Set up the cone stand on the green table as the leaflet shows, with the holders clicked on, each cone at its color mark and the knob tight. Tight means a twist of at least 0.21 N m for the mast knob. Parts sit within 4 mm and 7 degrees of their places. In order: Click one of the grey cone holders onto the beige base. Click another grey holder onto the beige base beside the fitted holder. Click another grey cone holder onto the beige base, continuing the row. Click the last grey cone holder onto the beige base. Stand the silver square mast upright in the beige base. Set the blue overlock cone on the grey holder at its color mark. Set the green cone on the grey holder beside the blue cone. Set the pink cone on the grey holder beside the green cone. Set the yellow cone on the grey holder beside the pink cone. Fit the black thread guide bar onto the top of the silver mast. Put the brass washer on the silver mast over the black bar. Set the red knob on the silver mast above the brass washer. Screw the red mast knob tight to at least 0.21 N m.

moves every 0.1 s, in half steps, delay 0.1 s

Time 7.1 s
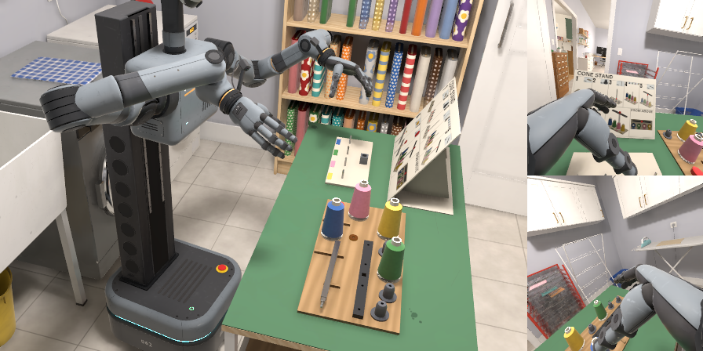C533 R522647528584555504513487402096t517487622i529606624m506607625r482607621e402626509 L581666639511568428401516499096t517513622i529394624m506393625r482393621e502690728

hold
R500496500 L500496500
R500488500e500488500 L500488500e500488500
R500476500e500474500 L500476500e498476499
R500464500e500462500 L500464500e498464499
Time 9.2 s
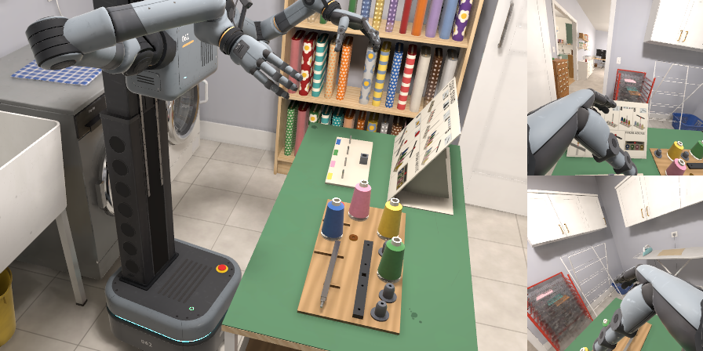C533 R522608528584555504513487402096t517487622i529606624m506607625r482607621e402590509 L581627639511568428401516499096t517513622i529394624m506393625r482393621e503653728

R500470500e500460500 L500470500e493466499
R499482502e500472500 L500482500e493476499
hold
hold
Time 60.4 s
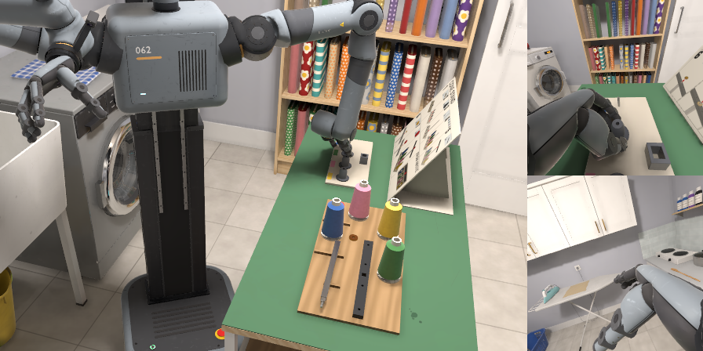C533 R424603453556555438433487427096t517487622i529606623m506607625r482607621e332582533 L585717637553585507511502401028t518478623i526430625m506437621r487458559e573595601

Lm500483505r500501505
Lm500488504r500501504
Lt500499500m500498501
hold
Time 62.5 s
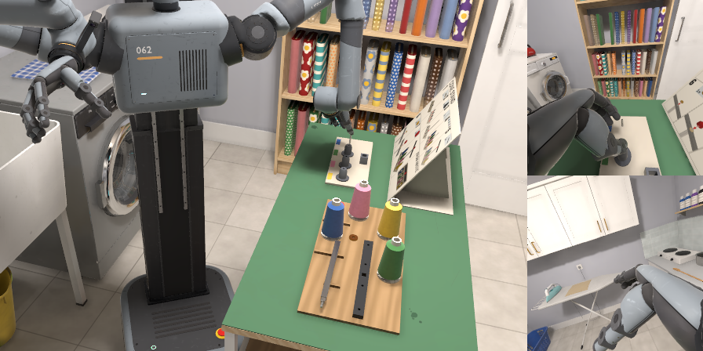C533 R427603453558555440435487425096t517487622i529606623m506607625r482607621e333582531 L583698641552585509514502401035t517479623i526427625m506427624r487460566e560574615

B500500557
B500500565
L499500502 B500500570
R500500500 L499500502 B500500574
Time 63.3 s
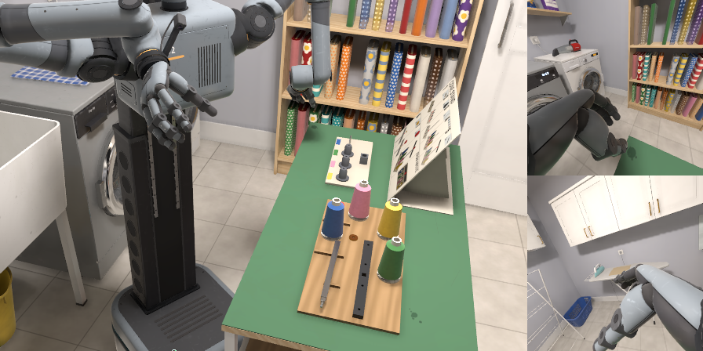C533 R481603457577555467469487406096t517487622i529606623m506607625r482607621e363581493 L551698692545585529551502414035t517479623i526427625m506427624r487460566e541574656

R498500499 B500500553
B500500541
L501500498 B500500528
R497500498 B500500514
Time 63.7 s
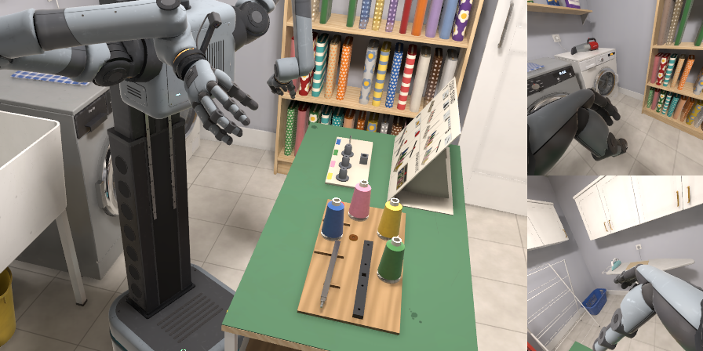C533 R500603463581555479483487402096t517487622i529606623m506607625r482607621e379581481 L535698706540585535563502423035t517479623i526427625m506427624r487460566e529574671

L502500497
hold
hold
hold
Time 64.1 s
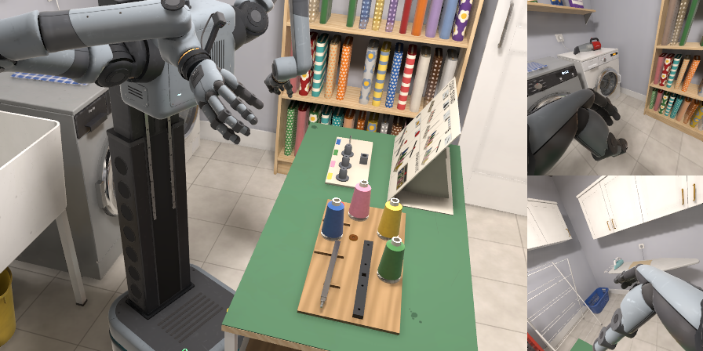C533 R502603464581555480484487402096t517487622i529606623m506607625r482607621e382581479 L533698707539585536564502424035t517479623i526427625m506427624r487460566e527574673

hold
R487512487506504499500 L505480491500502500500t500502500i500498500m500498500
R473526473512508497500 L510462477500506503500
R455540457521512496500 L523470449501514506500
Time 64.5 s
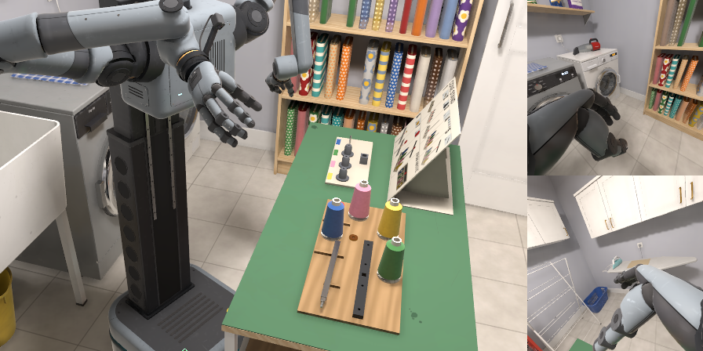C533 R500605462581555480482490402096t517487622i529606623m506607625r482607621e381583480 L534695706539585535563503423037t517480623i526426625m506426624r487460566e525572673

R444550448527516496500 L536488419501522508500
R447560451529516495500 L546500404500526510500
R455566460531516494500 L549506403498526512500
R463570473531514494500e465538525 L549508403498526512500
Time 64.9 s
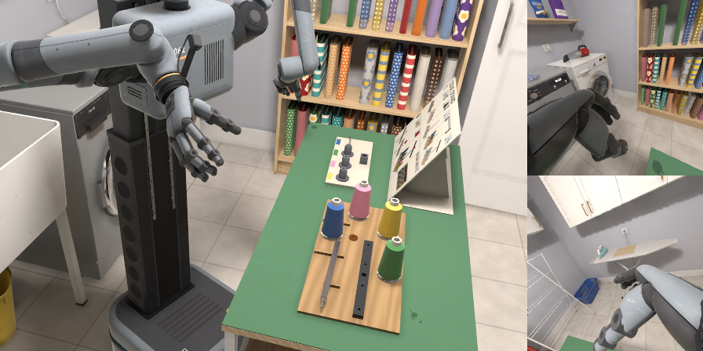C533 R489616452581555482472510405096t517487622i529606623m506607625r482607621e372595483 L542692688538588529550507414039t517481623i526425625m506425625r487460566e525571672

R467572484532510492500 L549506403500526510500
R473574492532508492500 L547506402500526510500
R482574501535506492500 L547506402500528510500
R493574512535502492500 L547506402500528510500
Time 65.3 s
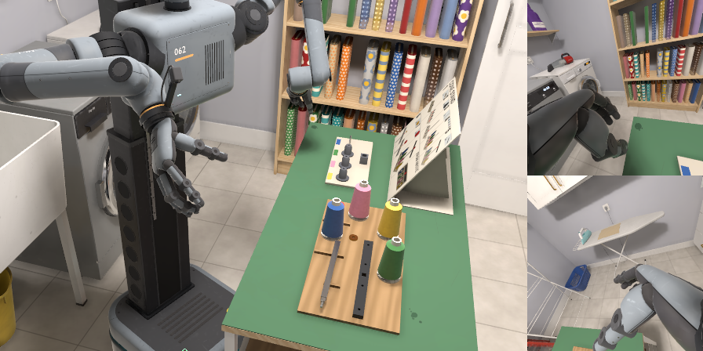C533 R483632450584553489466535412096t517487622i529606623m506607625r482607621e365603488 L552694666535591522532510406039t517481623i526425625m506425625r487460566e533578672

R501572521533500490500 L549506403500526510500
R506566528530500491500 L547506405500526510500
R508560529527498491500 L546506404500526510500
R507546523522498492500e501496498 L547506402498526512500e552540460
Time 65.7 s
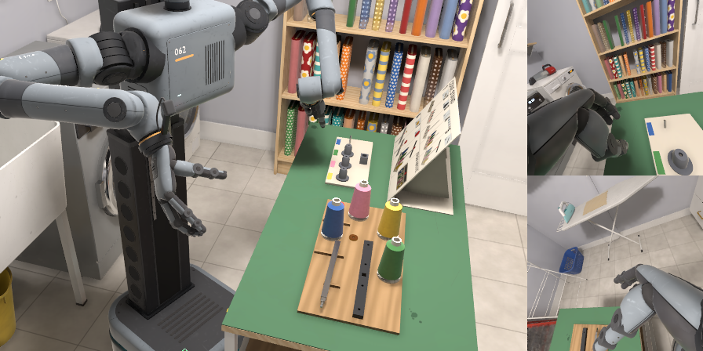C533 R483647455588548501470557424096t517487622i529606623m506607625r482607621e363607490 L562695645531594515512512401039t517481623i526425625m506425625r487460566e544588668

R506530515515498494500e502494497 L547506402498526512500e550536456
R504516508 L548504400500526510500
L546506404500526510500
L547506402500526510500
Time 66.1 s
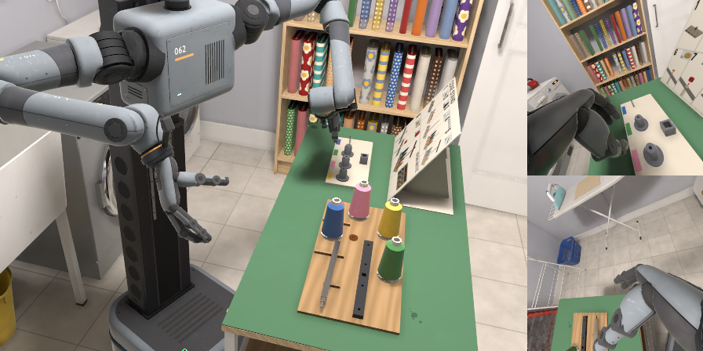C533 R485652458589544506473565429096t517487622i529606623m506607625r482607621e364607490 L572696623525596510491512401039t517481623i526425625m506425625r487460566e555596658

L547506402500526510500
L547506402498526512500
L547506402498526512500
L547506402500526510500
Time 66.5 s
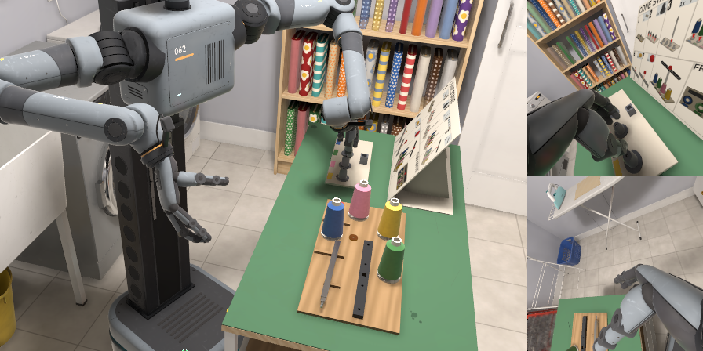C533 R485652458589544506473565429096t517487622i529606623m506607625r482607621e364607490 L582698601518598505471510405039t517481623i526425625m506425625r487460566e563604646

L547504402498526509500
L547504402497526510500
L547506402498526512500
L547506402500526510500e513512432
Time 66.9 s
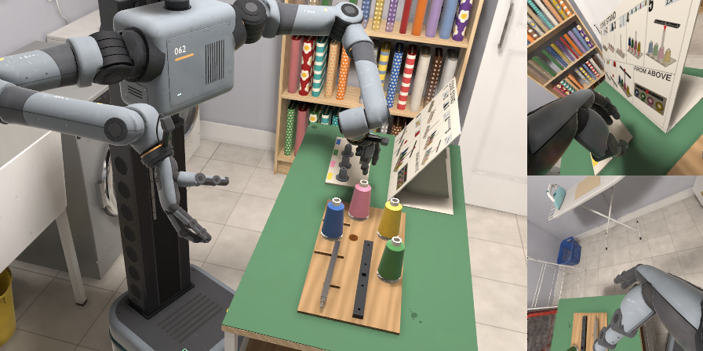C533 R485652458589544506473565429096t517487622i529606623m506607625r482607621e364607490 L592699580510599502453507412039t517481623i526425625m506425625r487460566e568609633

L547506402498526509500
L545506405498526509500
L541504413498524509500
L531504435499518507500
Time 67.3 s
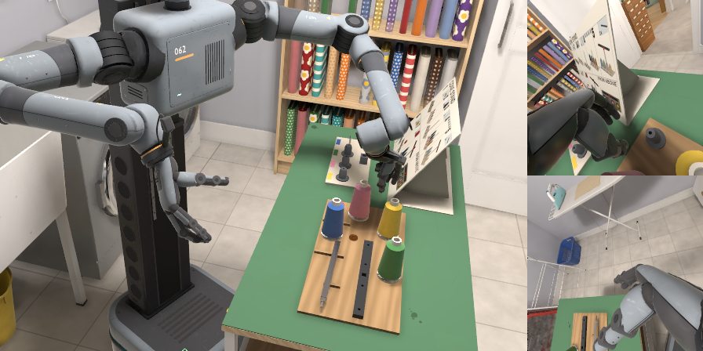C533 R485652458589544506473565429096t517487622i529606623m506607625r482607621e364607490 L602700558503600501436503423039t517481623i526425625m506425625r487460566e570613617

L521502458499510504500
L512502482499506502500
L505500494
hold
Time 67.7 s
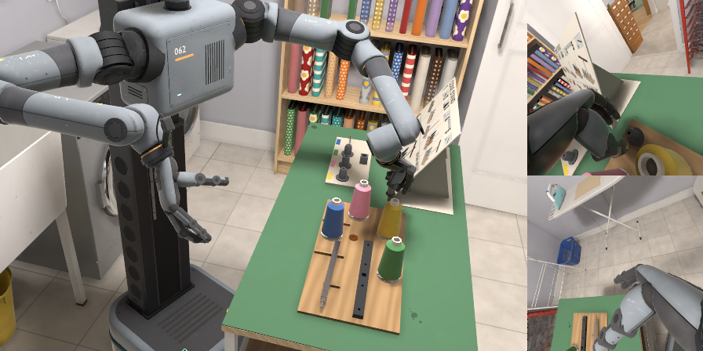C533 R485652458589544506473565429096t517487622i529606623m506607625r482607621e364607490 L606701550499600501431500428039t517481623i526425625m506425625r487460566e569614609

L500500500
hold
hold
L502520501
L503542502498500499500
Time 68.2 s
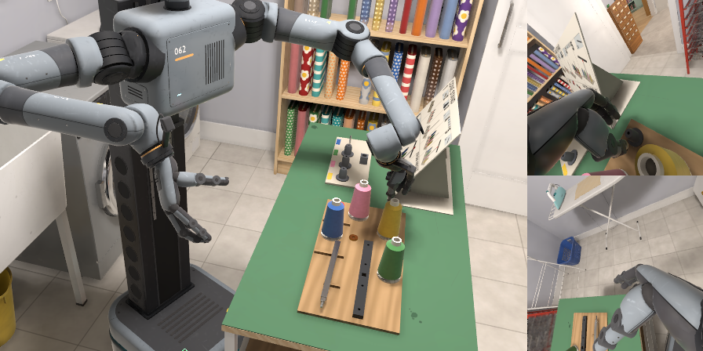C533 R485652458589544506473565429096t517487622i529606623m506607625r482607621e364607490 L606701550500600501431500428039t517481623i526425625m506425625r487460566e569614609

L503554502
L506554502t500497500i500503500m500503500
L503548502t500492500i499508500m500508500
L502534501t500488500i499512500m500512500
